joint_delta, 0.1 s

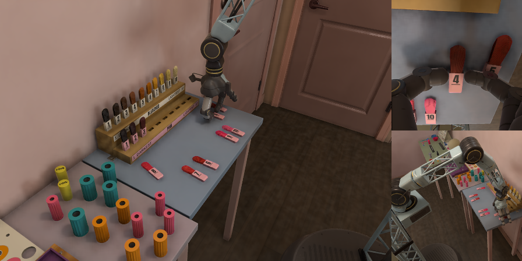R joints 31 65 10 92 -25 29 106, 671 -286 807, -8 -2 -100, -34 -94 4, 23, tips 0 -24 158, 30 125 157, 0 22 160, -30 124 157. Torso joints 677. Camera 582 703 1464, 13 -79 -60, -98 -19 5

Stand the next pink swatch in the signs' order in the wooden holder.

R500500500500500500500499t500502500i500500500m500499500r500500500
